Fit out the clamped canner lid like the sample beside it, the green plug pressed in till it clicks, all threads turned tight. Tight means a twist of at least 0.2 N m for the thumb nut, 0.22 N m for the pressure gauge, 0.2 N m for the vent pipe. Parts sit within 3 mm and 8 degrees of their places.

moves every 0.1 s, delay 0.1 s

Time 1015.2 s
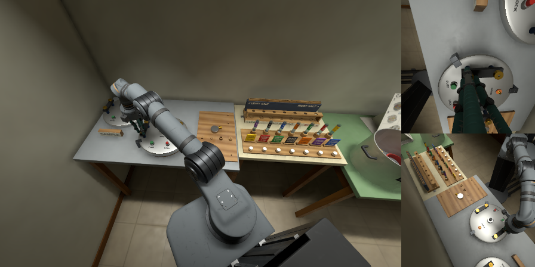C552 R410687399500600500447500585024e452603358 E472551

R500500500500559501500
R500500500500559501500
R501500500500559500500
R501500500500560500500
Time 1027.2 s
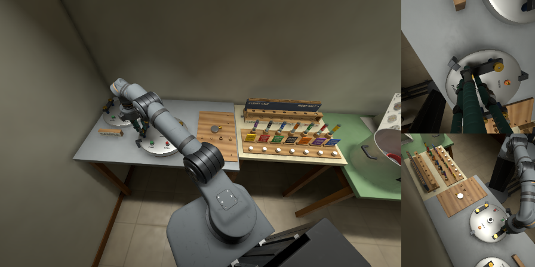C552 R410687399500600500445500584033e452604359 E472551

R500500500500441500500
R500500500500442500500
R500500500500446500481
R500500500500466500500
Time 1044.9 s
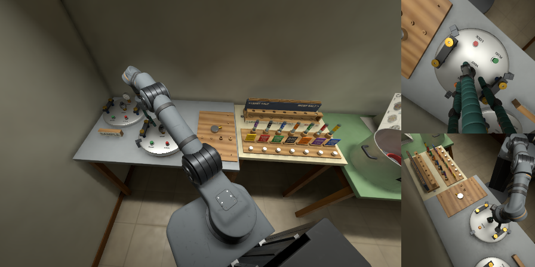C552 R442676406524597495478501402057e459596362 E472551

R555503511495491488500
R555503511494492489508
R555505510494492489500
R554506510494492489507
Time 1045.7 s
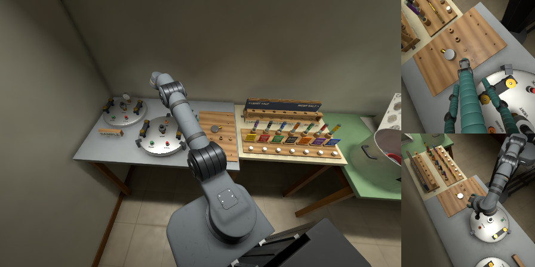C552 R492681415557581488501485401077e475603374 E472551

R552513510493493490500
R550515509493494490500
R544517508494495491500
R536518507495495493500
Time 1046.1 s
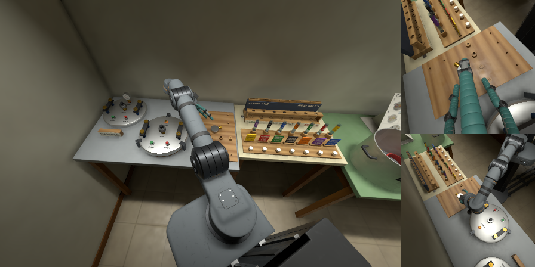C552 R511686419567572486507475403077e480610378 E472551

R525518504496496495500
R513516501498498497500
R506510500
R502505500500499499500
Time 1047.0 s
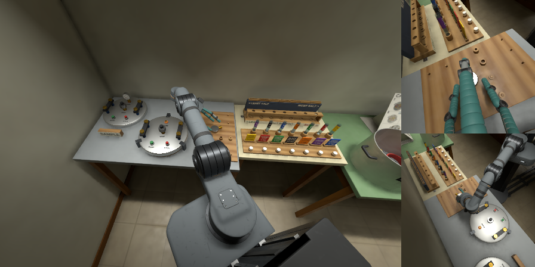C552 R521694420573567485509469405077e485621380 E472551

R503507500500498500500
R506514500500497501500
R508517499
R509517499501499500500
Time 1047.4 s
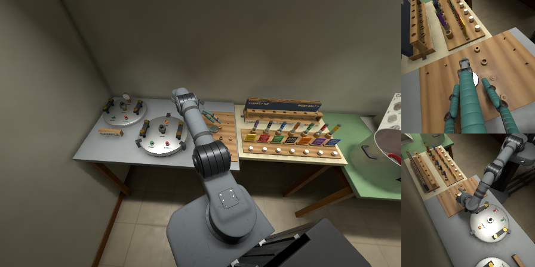C552 R523698420573567487512469406077e485620380 E472551

R507514499
R505509500
R503504500
hold
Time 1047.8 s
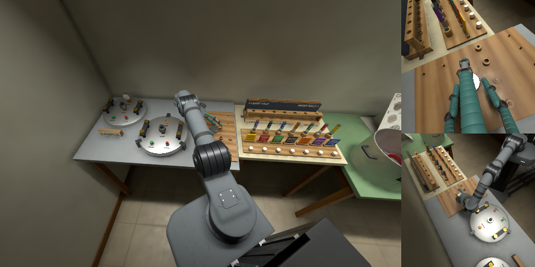C552 R526703419574567488512470406077e487622381 E472551

hold
R499500500500500500490
hold
hold
R500500500
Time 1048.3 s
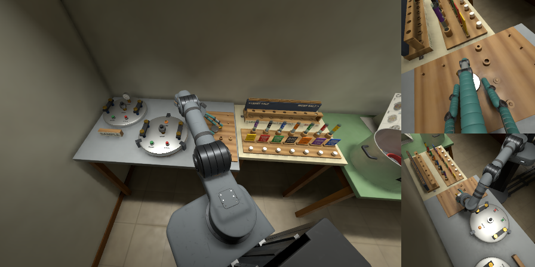C552 R526703419573567488512470405073e487622381 E472551

R500500500500500500489
hold
hold
hold
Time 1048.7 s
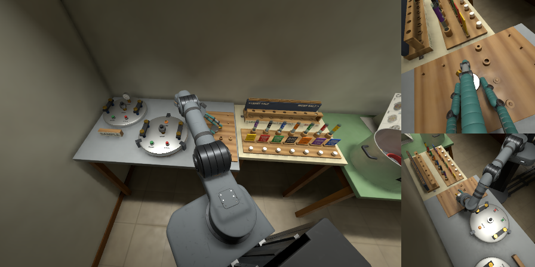C552 R525703419573567488512470406065e487622381 E472551

hold
hold
hold
hold
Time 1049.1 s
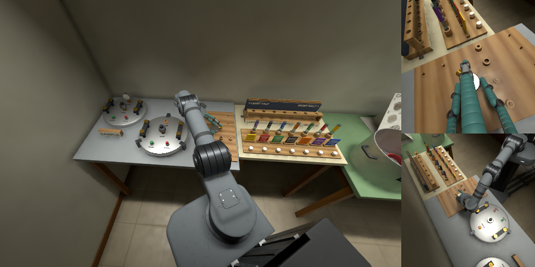C552 R525703419573567488512470406064e487622381 E472551

R500491500500501502500
R499483500500501505500
R496484499501504512500
R493490499501506518500
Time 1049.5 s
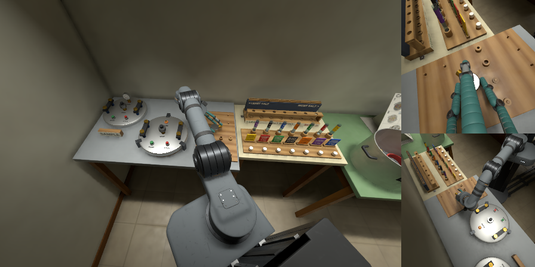C552 R525699419570571488513471405064e488617381 E472551

R490493499501509525500
R487494499501510530500
R486495500500511533500
R485495500500511534500
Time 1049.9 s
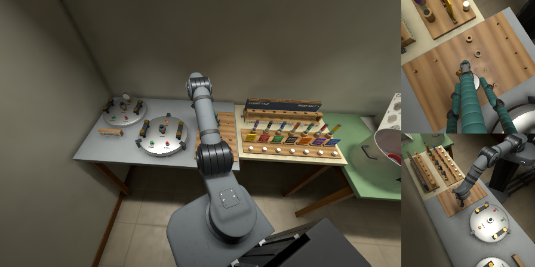C552 R520696419537591482511477403064e499601381 E472551

R484495501500512535500
R484495501499512536500
R483495501499512536500
R483496501498512536500
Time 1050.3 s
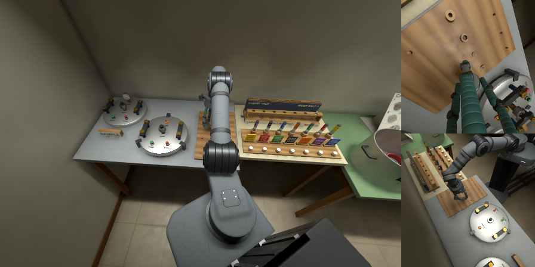C552 R512694419478595479504480402064e524596382 E472551

R482496501498512536500
R483496502498511535500
R487498502498509529500
R490501501498507522500
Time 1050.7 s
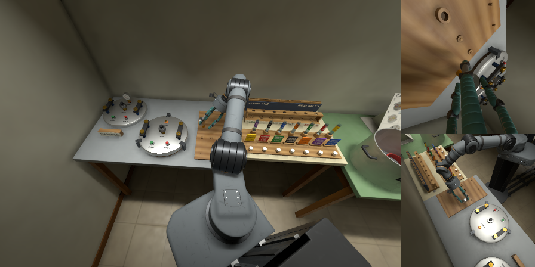C552 R506692420434574483500477403064e542607383 E472551

R493505500498505514500
R497509500499503507500
R499507500500501503500
R500503500
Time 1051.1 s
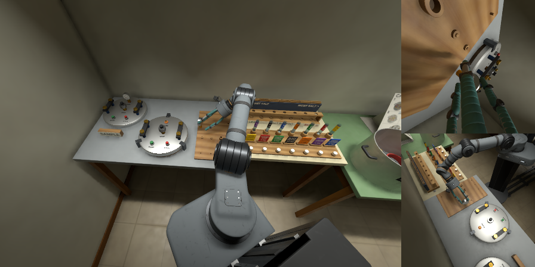C552 R504695420424564485498475403064e546615383 E472551

R500501500
hold
hold
hold
R500505500
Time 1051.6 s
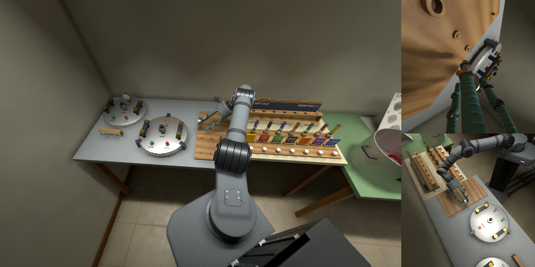C552 R504695420424563486498476403064e547616383 E472551

R500509500499500501500
R501510500
R501508500
R500506500
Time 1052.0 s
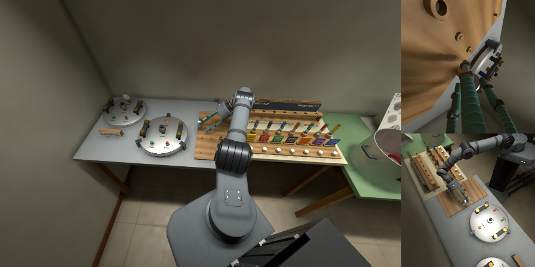C552 R504699420424563485499475403064e547621383 E472551

R500504500
R500503500
hold
hold
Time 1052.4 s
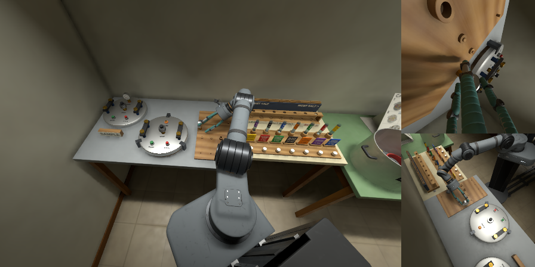C552 R504700420423562485498475403064e547622384 E472551

R500502500
R500501500500500499513
hold
hold
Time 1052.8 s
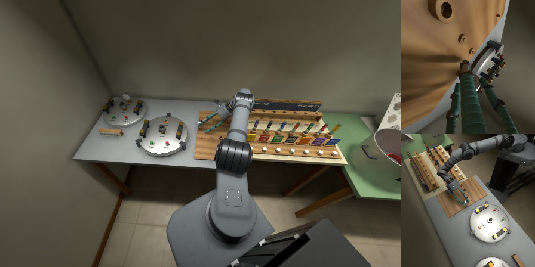C552 R504700420424563485498475403073e547622383 E472551

hold
hold
hold
R509490502
R518479504
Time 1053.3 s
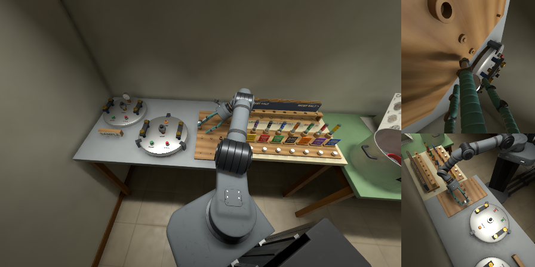C552 R504700420424563485498475403078e547622383 E472551

R524472505
R522472504501498500496
R513479503511491497500
R501487501523482494492
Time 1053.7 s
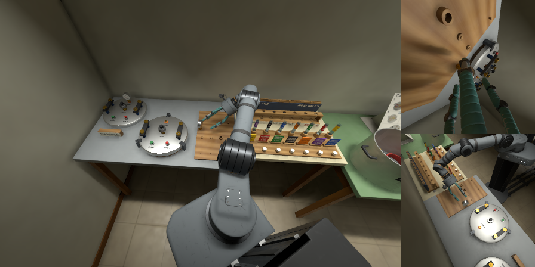C552 R514689422425564485500478403074e552614382 E472551

R491490499531474490500
R488491498535468488492
R487491498535464486500e468447490
R488492499533463485492
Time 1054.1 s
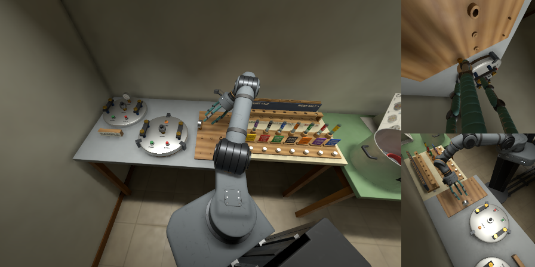C552 R511685422437577491532515407065e544597380 E472551

R489493499529461484500
R488494498526459482493
R486495499523458481500
R487494499521457480495
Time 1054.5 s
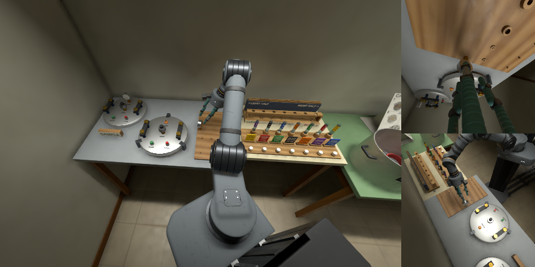C552 R505682421464593501586534462052e525576372 E472551

R488495499517456479500
R487495499514456478500
R486497499511456478500
R487499499508459479500
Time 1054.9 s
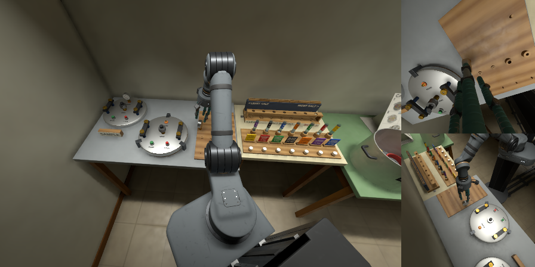C552 R501680421487599510597511521048e513571367 E472551

R492504500504470484500
R497507502502483490500
R500507502500493495500
R500504500500498498500
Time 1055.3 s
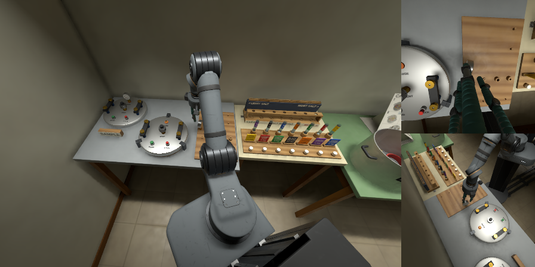C552 R497681421505599516577486562048e503570365 E472551

hold
R500500500500500500500
R501500500
hold
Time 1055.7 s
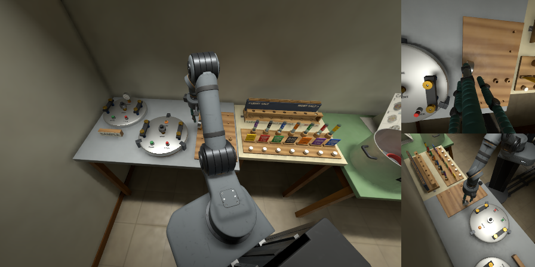C552 R497682421506598516575485564048e502571366 E472551

hold
hold
R500507501
R500515503501500501500
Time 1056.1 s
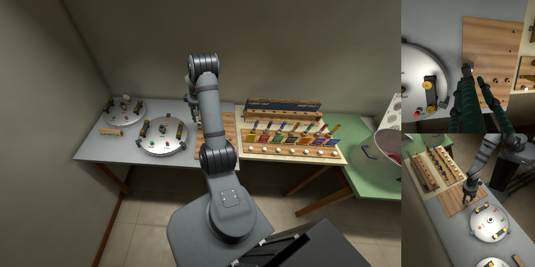C552 R497682421506599516575485564048e502571366 E472551

R501520503
R502520503500500500500
R501519503
R500517503
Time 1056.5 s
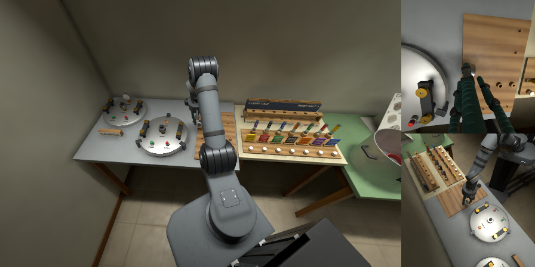C552 R497691423506599516575485564048e502576370 E472551

R501513502
R501509502
R501505501
hold
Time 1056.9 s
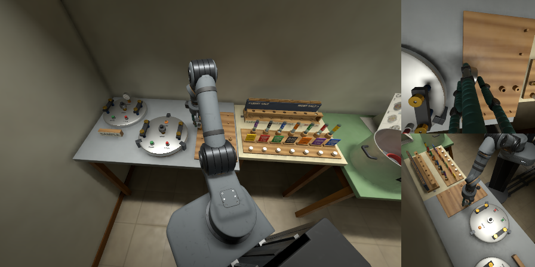C552 R498696423506598516575485564048e501579372 E472551

hold
R500499500500500500488
hold
hold
hold
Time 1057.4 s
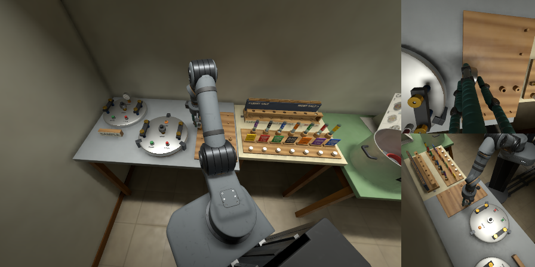C552 R498696423506598516575485564040e502579372 E472551

R500500500500500500487
hold
hold
hold
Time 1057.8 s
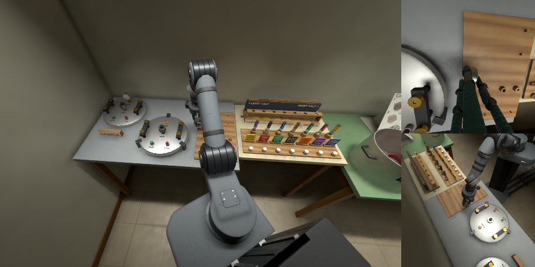C552 R498696423506598516575485564034e502579372 E472551

hold
hold
hold
hold
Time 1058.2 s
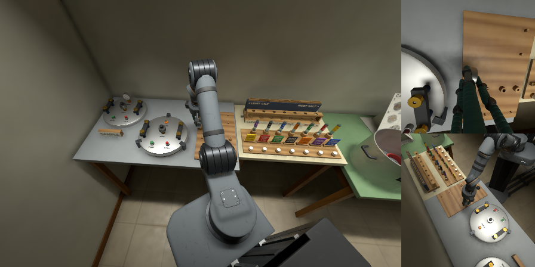C552 R498696423506598516575485564033e502579372 E472551

R499489500500498500500
R496479500499494500500
R485473501498484500500
R472472503497472499500
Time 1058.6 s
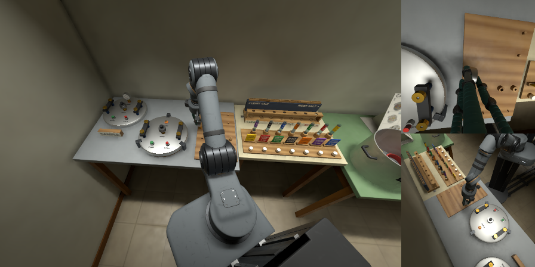C552 R497691423505599516573485567033e502577370 E472551

R461473504496464499500
R454476504496459500500
R450478505498456501500
R450480505499455501500
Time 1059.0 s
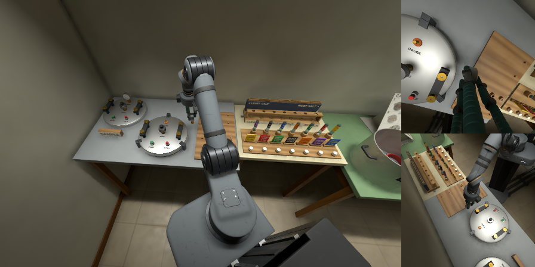C552 R479679425498599511524490597033e496576368 E472551

R449482505499455502500
R449484505500455502500
R449487506501457503500
R452490505502460503500
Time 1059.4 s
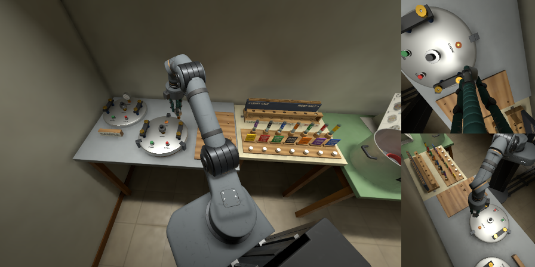C552 R460672427491599506467491594033e490582370 E472551

R459497504503464504500
R468503504503471504500
R482509504502482503500
R493513503501492501500
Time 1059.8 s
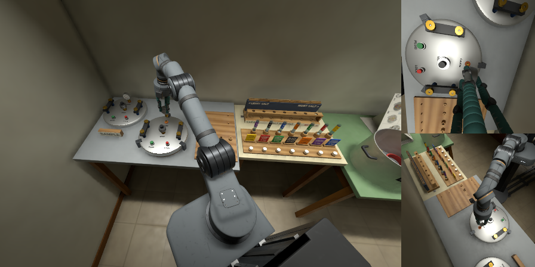C552 R441671428483599502423486562033e480598374 E472551

R499510501
R500504500
hold
hold
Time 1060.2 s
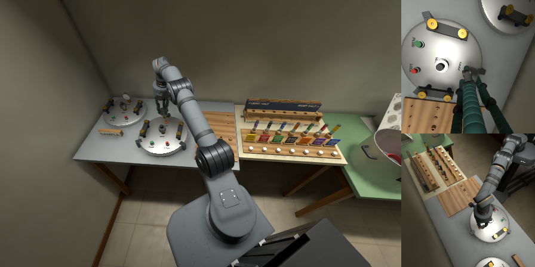C552 R441675428483598502420485559033e480599375 E472551

R500500501
hold
hold
hold
